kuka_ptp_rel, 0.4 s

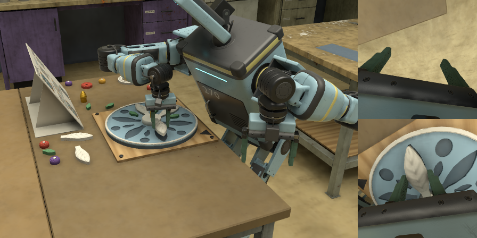R joints 116 30 -86 132 90 -94 -141, 340 -87 73, 0 0 -100, 89 -46 0, 44. L joints 154 78 -100 98 -79 113 -115, 422 496 243, 0 0 -100, -69 72 0, 110. Torso joints 384. Base. Camera 1189 1075 835, -56 -69 -46, -78 62 1

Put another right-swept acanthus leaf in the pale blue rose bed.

R: PTP_REL {A1 -2.17, A2 -0.08, A3 -2.01, A4 0.06, A5 -3.46, A6 1.07, A7 0.09}
R: GRIP(39.3)
